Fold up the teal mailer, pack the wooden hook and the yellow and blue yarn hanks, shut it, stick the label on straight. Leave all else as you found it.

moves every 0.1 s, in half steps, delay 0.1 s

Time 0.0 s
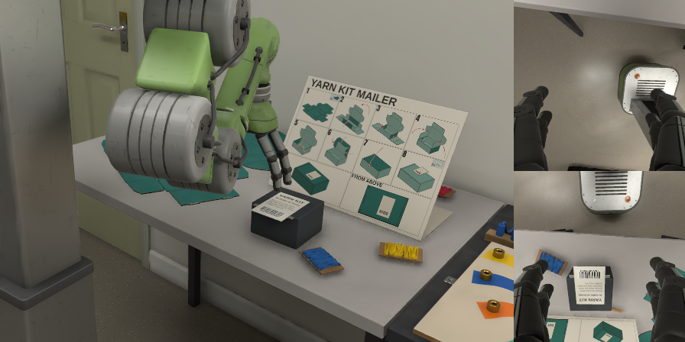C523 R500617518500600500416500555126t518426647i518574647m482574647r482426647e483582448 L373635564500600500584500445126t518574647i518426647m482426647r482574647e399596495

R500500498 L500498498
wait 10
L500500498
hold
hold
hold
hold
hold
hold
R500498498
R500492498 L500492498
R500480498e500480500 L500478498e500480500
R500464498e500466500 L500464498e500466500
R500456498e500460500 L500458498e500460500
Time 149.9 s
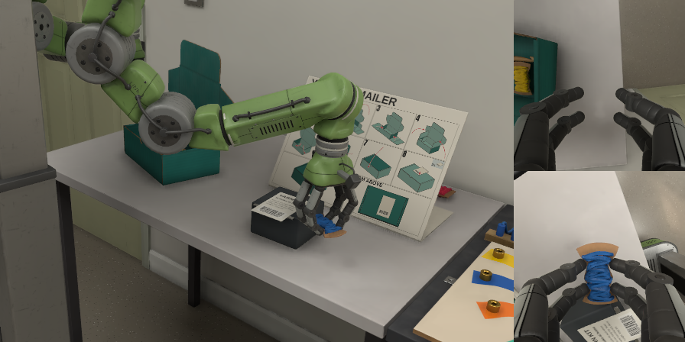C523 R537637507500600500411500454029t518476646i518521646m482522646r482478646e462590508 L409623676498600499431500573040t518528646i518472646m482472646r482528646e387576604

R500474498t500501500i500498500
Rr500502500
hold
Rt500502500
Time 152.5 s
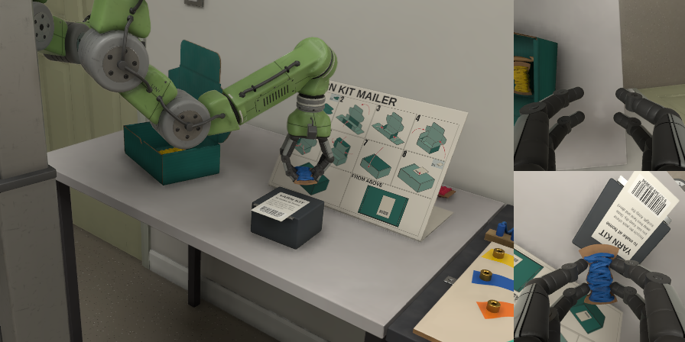C523 R530630551500600499400500498027t518478646i518521647m482522647r482479646e465591517 L409623676498600499431499573040t518528646i518472646m482472646r482528646e387576604

R426500586502540500500e484502514
R416500576502540500500e480500511
R406498565502540502500e474500505
R397498553502540502500
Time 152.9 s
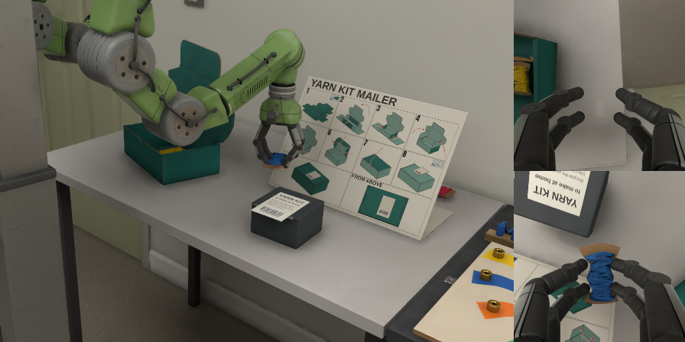C523 R514630572501600499404501530027t518478646i518521647m482522647r482479646e461591521 L409623676498600499431500573040t518528646i518472646m482472646r482528646e387576604

R393500539502538502500
R391500533502536500500
R395500539502534500500
R399498549502532502500
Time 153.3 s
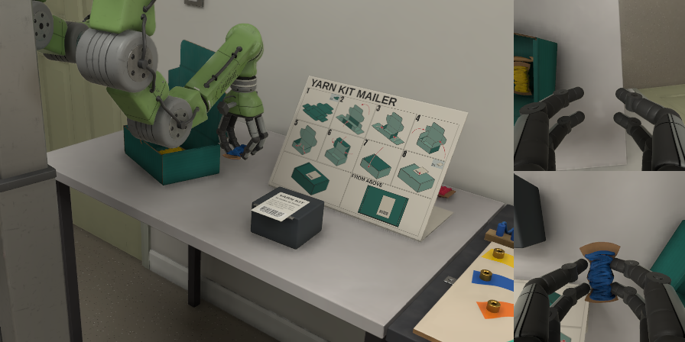C523 R494630582501600499415501552027t518478646i518521647m482522647r482479646e455593519 L409623676498600499431500573040t518528646i518472646m482472646r482528646e387576604

R408498564504530500500
R416500576504526500500
R428500588504522498500
R439498596504520498500
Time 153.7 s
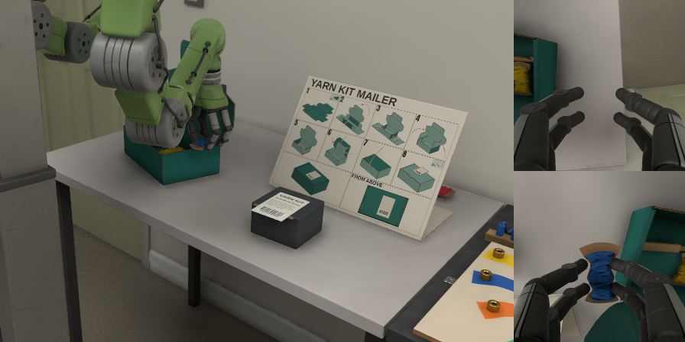C523 R472630596502600501430501572027t518478646i518521647m482522647r482479646e453595525 L409623676498600499431500573040t518528646i518472646m482472646r482528646e387576604

R445500600506518498500
R449506595506516498500
R462532575506512498500
R475558551504508498500
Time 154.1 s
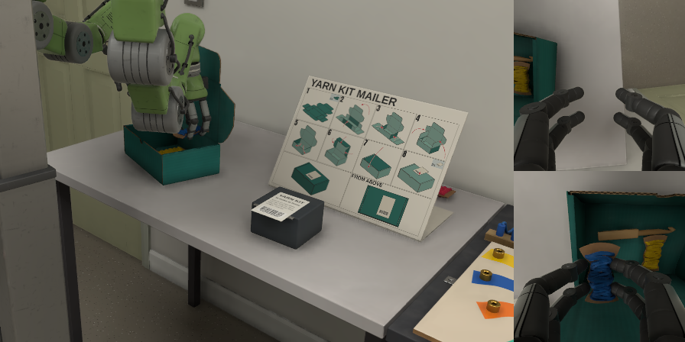C523 R460631616505600502441501580027t518478646i518521647m482522647r482479646e451593542 L409623676498600499431500573040t518528646i518472646m482472646r482528646e387576604

R491578522504504500500
R498582506
R504572496
R504556496
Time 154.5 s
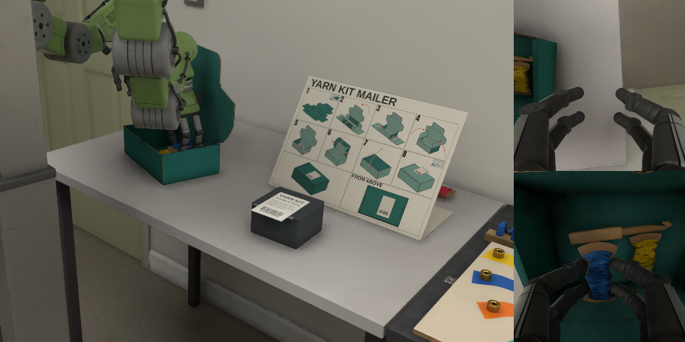C523 R456646624506600503444501583027t518478646i518521647m482522647r482479646e450594545 L409623676498600499431500573040t518528646i518472646m482472646r482528646e387576604

R504542498
R502530498
R500516498
hold
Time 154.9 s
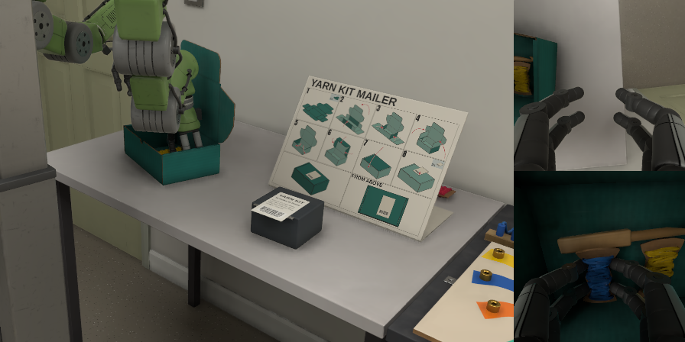C523 R456656624506600504444500583027t518478646i518521647m482522647r482479646e450596544 L409623676499600499431500573040t518528646i518472646m482472646r482528646e387576604

R502504496
hold
hold
R502500496t500496501i500505501m500503500r500496501
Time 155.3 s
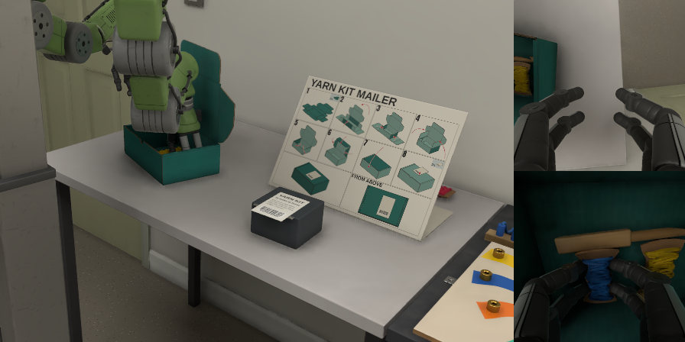C523 R456656624506600504444500583026t518478646i518520646m482522647r482479646e450595544 L409623676499600499431500573040t518528646i518472646m482472646r482528646e387576604

R502496494t500489501i500513501m500511500r500488501
R502492496t500484500i500518500m500516499r500484500
R500490496i500517500m500513500r500486500
R496482496i500510500m500508500
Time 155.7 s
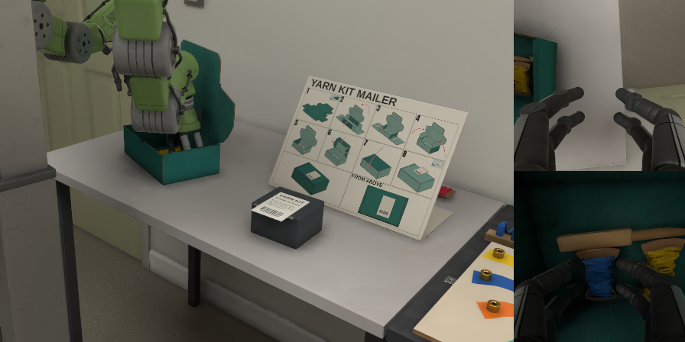C523 R456655624506600504444500583052t518465647i518533647m482534647r482467647e450596544 L409623676498600499431500573040t518528646i518472646m482472646r482528646e387576604

R494472494i500504500
R488450492t500499500
R482430488
R478412485
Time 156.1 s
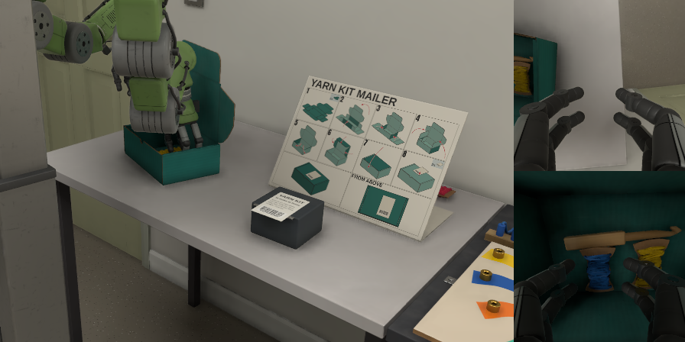C523 R454647623506600504444500583062t518461646i518539647m482539647r482461647e450596543 L409623676499600499431500573040t518528646i518472646m482472646r482528646e387576604

R477408481498496502500
R485420470494486504500
R497438462492476508500
R503458466492476508500
